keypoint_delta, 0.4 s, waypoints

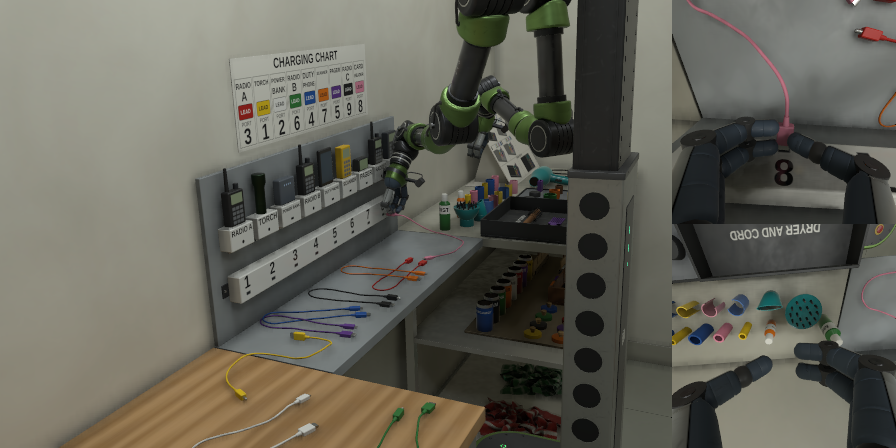R 428 429 2208, -20 97 11, -48 0 -88, 21, tips 0 -20 130, 12 18 131, -12 18 131. L 134 540 1986, -14 99 10, -52 1 -86, 8, tips 0 12 127, 12 -13 130, -12 -13 132. Base. Camera 646, -2 27 96, 100 6 0

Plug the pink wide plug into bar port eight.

R500499499t500499500i500501500m500500500 L498502501505499506497500493t500489493i500509495m500511495 B500500500
